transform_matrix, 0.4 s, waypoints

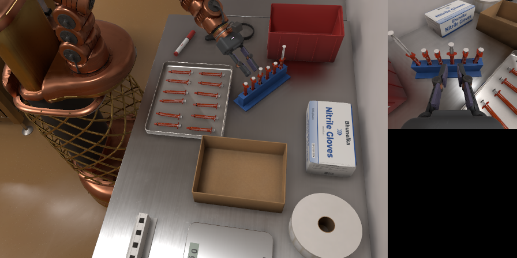R 655 -66 79, 66 -56 -50, -65 -76 -1, 21. Camera 690 -857 932, -17 53 -83, 98 17 -9
matrix: 0.376 -0.648 0.663 0.655 -0.329 -0.762 -0.558 -0.066 0.866 -0.009 -0.499 0.079; gripper: 0.021

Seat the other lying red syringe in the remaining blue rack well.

matrix: 0.388 -0.648 0.656 0.608 -0.328 -0.762 -0.558 -0.029 0.861 0.001 -0.508 0.124; gripper: 0.055
